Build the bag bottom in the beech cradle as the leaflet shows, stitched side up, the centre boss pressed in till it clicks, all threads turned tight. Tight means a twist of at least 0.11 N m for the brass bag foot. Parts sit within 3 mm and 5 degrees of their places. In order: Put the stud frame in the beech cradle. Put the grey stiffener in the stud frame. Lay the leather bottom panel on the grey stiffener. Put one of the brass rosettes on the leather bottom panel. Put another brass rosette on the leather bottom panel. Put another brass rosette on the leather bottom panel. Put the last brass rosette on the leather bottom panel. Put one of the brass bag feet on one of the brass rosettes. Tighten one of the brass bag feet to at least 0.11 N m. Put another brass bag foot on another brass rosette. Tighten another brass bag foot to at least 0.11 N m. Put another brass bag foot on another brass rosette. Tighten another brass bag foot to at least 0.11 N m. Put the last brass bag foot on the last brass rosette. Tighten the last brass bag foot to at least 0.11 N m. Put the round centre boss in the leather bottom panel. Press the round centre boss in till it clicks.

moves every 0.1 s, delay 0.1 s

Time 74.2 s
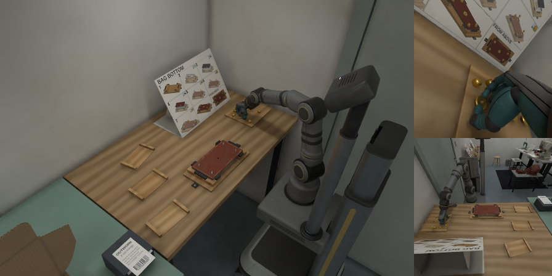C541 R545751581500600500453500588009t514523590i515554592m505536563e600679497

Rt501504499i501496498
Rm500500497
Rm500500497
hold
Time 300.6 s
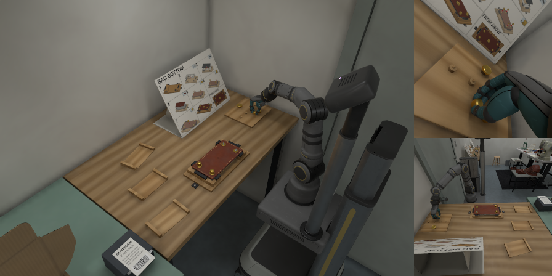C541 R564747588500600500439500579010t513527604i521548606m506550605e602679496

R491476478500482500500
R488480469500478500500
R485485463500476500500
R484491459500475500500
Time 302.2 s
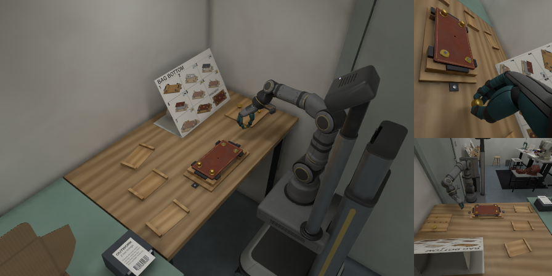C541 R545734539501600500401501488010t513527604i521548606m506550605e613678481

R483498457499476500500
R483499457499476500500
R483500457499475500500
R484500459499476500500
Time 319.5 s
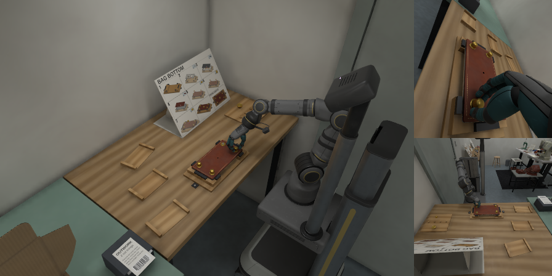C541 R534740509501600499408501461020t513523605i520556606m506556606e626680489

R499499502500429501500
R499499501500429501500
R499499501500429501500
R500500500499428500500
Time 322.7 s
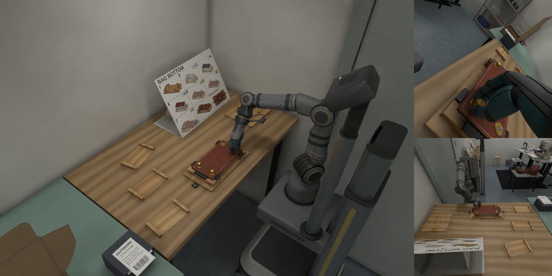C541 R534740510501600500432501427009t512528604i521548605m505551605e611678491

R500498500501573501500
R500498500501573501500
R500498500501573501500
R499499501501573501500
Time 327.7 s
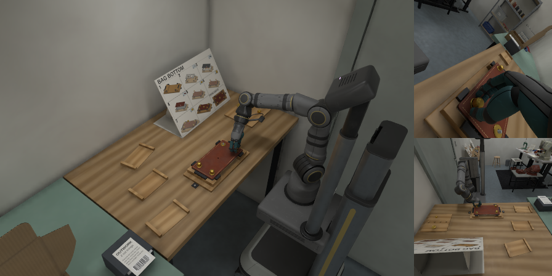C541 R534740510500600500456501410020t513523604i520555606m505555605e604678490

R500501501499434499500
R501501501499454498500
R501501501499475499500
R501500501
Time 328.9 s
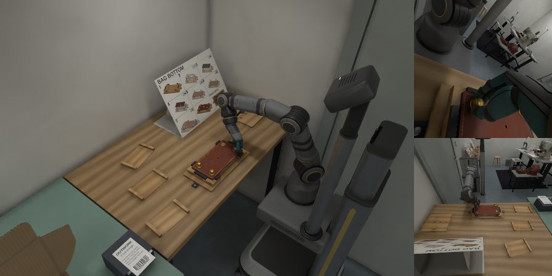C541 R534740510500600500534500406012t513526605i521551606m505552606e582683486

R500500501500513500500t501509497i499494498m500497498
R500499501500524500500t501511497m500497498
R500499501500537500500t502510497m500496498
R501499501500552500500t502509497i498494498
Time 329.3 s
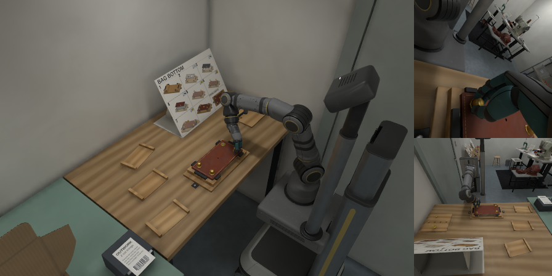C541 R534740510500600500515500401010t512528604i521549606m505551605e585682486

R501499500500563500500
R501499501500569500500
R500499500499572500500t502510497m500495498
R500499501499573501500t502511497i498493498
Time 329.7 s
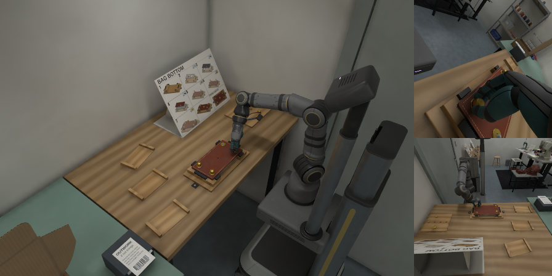C541 R534740510501600501449501414010t512528604i520549606m505551605e603678489

R500499501500573501500t503513496i498492497m500494497
R500499501501573501500
R500499500501573501500
R500498500501573501500
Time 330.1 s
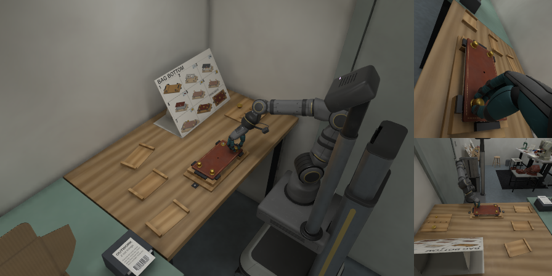C541 R534740510502600499405501470010t512528604i520549606m505550605e627681488

R500499500501573501500
R499499501502573501500
R499500501502573500500
R499500501501573500500
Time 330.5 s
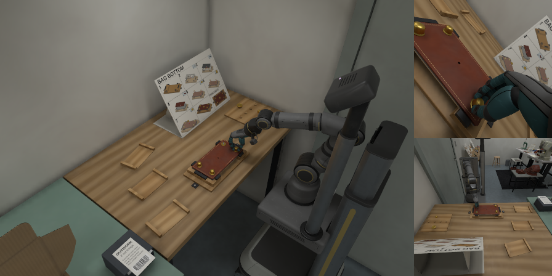C541 R534740509501600499419501558010t513528604i520549606m505551605e630683470

R499500502501573500500
R499500502501573500500
R500500501501572500500e444491510
R500499501501563500500
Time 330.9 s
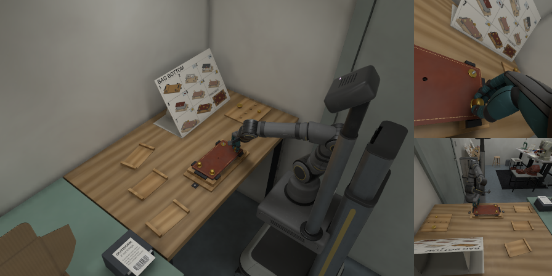C541 R534741510500600499487501599010t513528604i520549606m505550605e616682460

R500499501501553500500
R500499501500544500500e466494536
R500497501500543501500e464502511
R501497501500548501500
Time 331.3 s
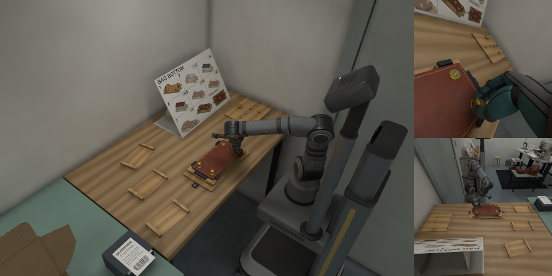C541 R534741510500600500546500589010t513528604i520549606m505550605e601679469

R500499501500552500500t502511496m500495498
R500502501499541499500t502513496
R499502501499524499500
R500501501t501513496
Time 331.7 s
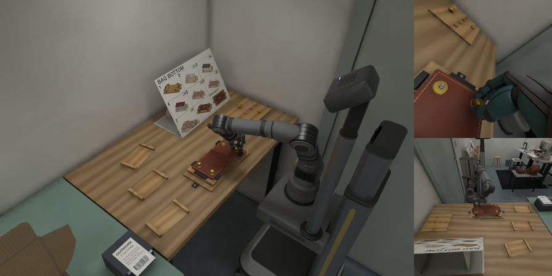C541 R534740510500600500584500554010t513528604i520550606m506550605e586684463

Rt501511497i499493498m499496498
Rt501509497i499494498
hold
Rm500497499
hold
R501498501
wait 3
R501498501500498500500t501505499i499497499m500498499
R500498501500495500500t500501500i500499500m500499500
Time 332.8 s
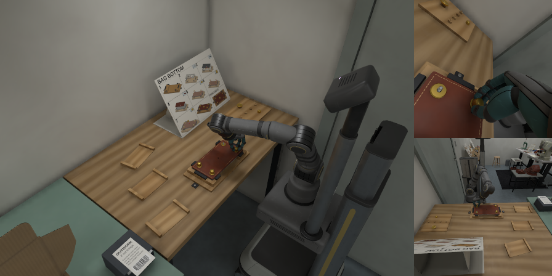C541 R534740510500600500586500551010t513527604i521549606m505550605e584686462

R500498501500489500500t500499500i500501500m500501500
R500499501500482500500t500499500i500502500m500502500
R501499501500473500500t500498500i500502500m500503500e529486516
R501499501500466501500t500497500i500503500m500503500
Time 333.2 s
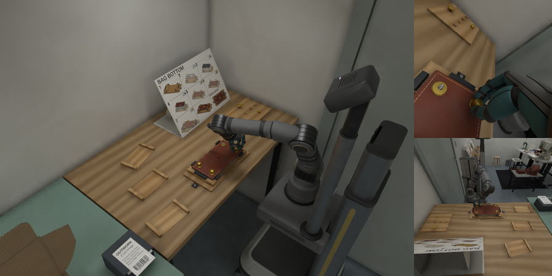C541 R534740510500600500581500559013t513525605i521551606m505552605e586684463

R500500501500461500500m500503500e541485523
R500502501500455500500e539494497
R499502501500450499500i500503500
R500500500500443500500
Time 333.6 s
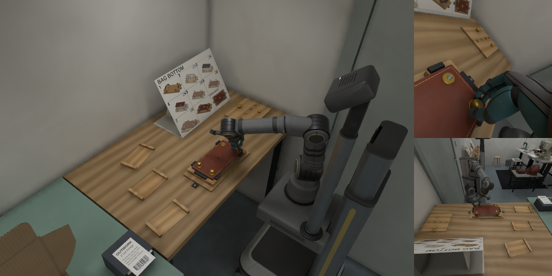C541 R534740510500600500550500587019t513523605i521554606m505555605e599680469

R500498500500437500500
R501498500500433501500i499501500
R500498501500430501500
R500498501500429501500
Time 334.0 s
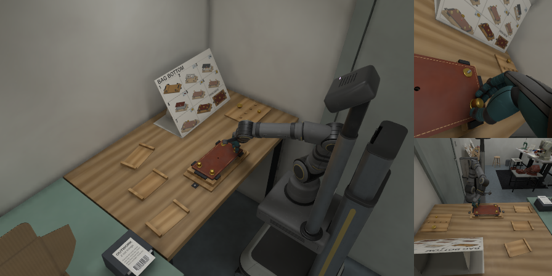C541 R534740510501600499484501599021t513523605i521556606m505555605e614682460

R500499502500429501500
R500499502501429501500
R500500502501429501500
R500501503501429500500
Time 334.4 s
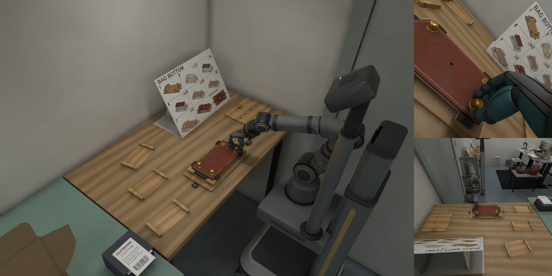C541 R534740509500600499418501557021t513523605i520556606m505555605e629683468

R500501503500429500500e492494553
R500501503500429500500
R500500502500429501500
R499500502500429501500
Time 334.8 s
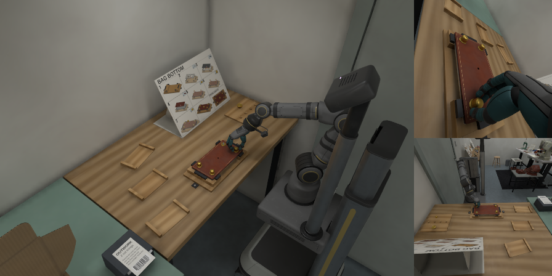C541 R534740509501600500402501481021t513523605i520556606m505555605e629681486

R499500502500429501500
R499500502500429501500
R499499501500428501500
R500499501500428500500
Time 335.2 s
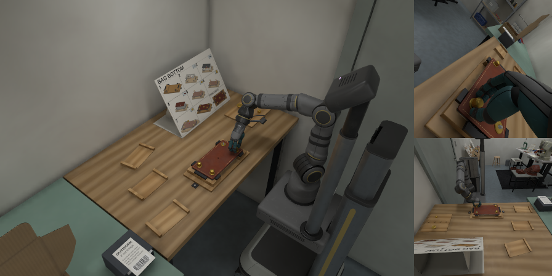C541 R534740510501600500446501416021t513523605i520556606m505555605e609678490

R500500500499428499500
R500501500499441499500
R500501501499463499500
R501501501499483499500
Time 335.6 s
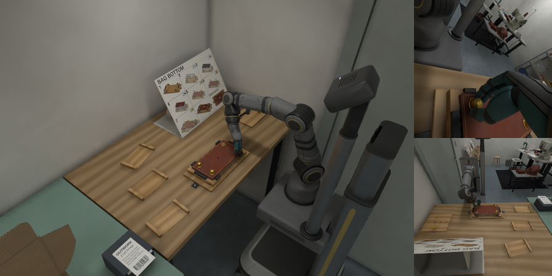C541 R534740510499600501513501401021t513523605i520556606m505555605e585681486

R501500501
hold
hold
hold
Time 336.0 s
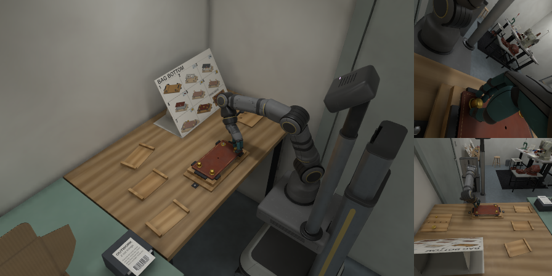C541 R534740510500600500536500407021t513523605i520556606m505555605e582683486

hold
R500500501
R500501501
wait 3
R500500501500501500500t500503500i500495499m501497500
R500499500500502500500t500505500i500493499m501495500
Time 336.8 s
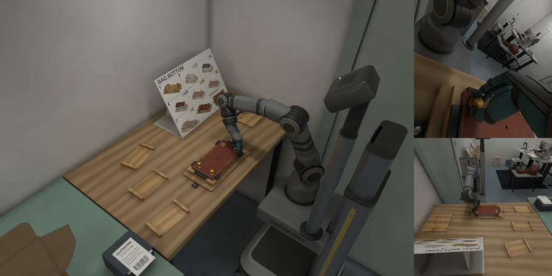C541 R534740510500600500535500407021t513523605i520556606m505555605e582683486

R500499500500504500500t500505500m500495500
R500499500500505500500t500505500i500497500m500495500
R500500501500508500500t500500499i500501500m500497500
R500500501500513500500t500506498i500498499m500498499
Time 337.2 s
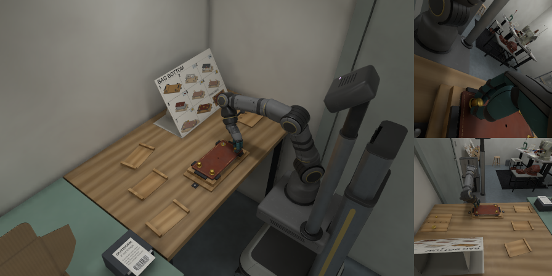C541 R534740510500600500531500405013t513526605i520551606m506551606e583682486

R500500501500525500500t501511496i499495498m499496497
R500499501500537500500t501510497
R500499501500552501500
R501499501500562501500
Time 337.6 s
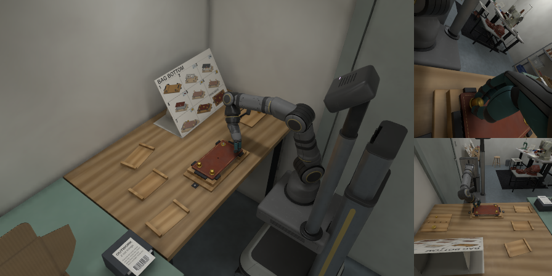C541 R534740510500600500509500400011t512527604i520551605m505551605e587681486

R501499501500569501500
R501499501499572500500t502509498i499495499
R500499500499573501500t502510497i499494498m500495498
R500499500500573501500t502512497m500494498
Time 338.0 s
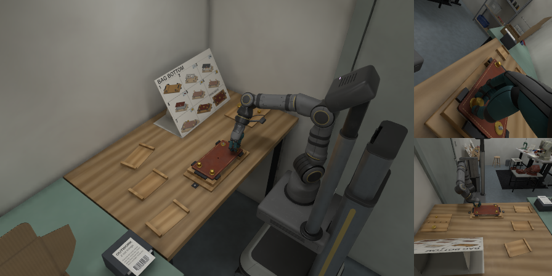C541 R534741510501600501440501420011t512527604i520551605m505551605e611678491

R500499500500573501500t502512496i499493498
R500498500501573501500
R499499501501573501500t503512496
R499499501501573501500m500493497
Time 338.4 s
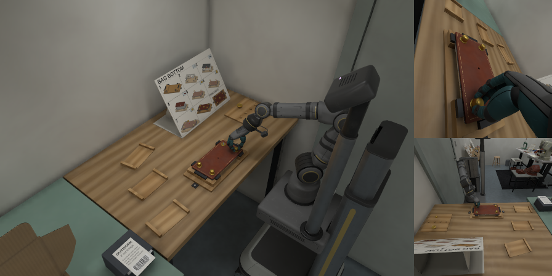C541 R534740509501600499400501500010t511528604i520550605m505551605e630681485

R499499501501573501500
R499500501501573500500
R499500501501573500500
R499500501501573500500
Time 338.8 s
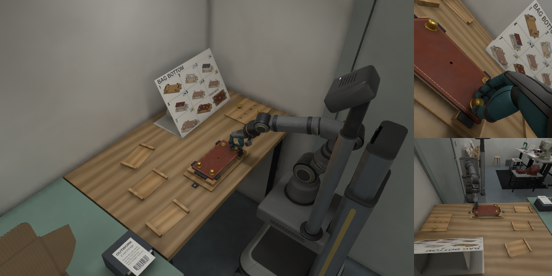C541 R534740509501600499432501573010t512528604i520550605m505551605e627683465

R499500501501573501500
R499500501501572501500
R499499501500563501500
R500499501500553500500
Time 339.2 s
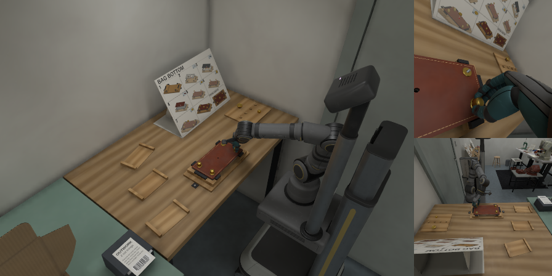C541 R534741509500600500507500600010t512528604i520550605m505550605e611682460

R500499501500545500500e465493537
R501497501500545501500e462503510
R501497501500550501500
R500499501499552500500
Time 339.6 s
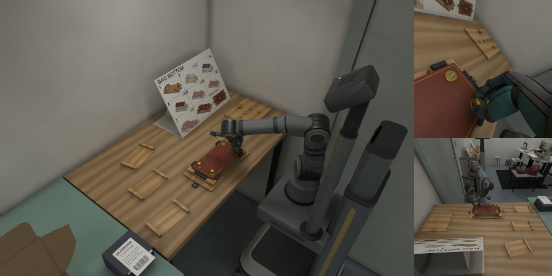C541 R534740510499600501558500582010t512528604i520550605m505550605e598680470

R499502501499540499500
hold
hold
hold
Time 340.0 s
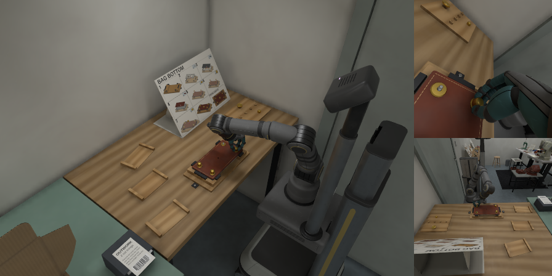C541 R534741510500600500586500551010t512528604i520550605m505550605e584686462

hold
hold
R500499501500498500500t503509497i498495498m500496498
R500499501500495500500t501503499i499498499m500499499
R500499501500489500500t500499500i500501500m500501500
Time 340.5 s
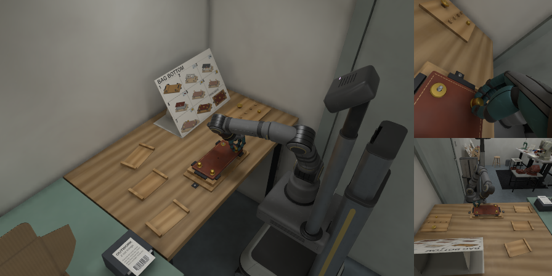C541 R534741510500600500586500551010t512528604i520550605m505550605e584686462

R501499501499482500500t500499500m500501500
R501498501499473501500t500498500i500502500m500501500e530485516
R501498501500465501500t500498500i500502500m500502500
R500500501500459500500t500498500i500503500m500502500e541485522
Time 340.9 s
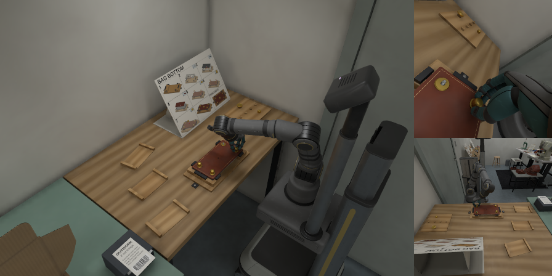C541 R534740510500600500573500569015t512525604i520552605m505552605e589683464

R500502501500453499500i500502500e540494497
R499502501500449499500i500502500m500502500
R500500500500443500500
R500498500500437501500
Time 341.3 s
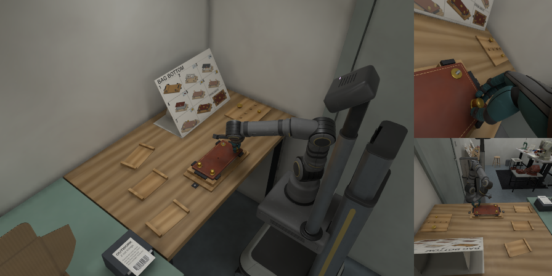C541 R534741510501600500528500596019t512524604i520555605m505555605e602680466

R501498501500432501500
R501498501500430501500
R500499501500429501500t501499500
R500499501500429501500
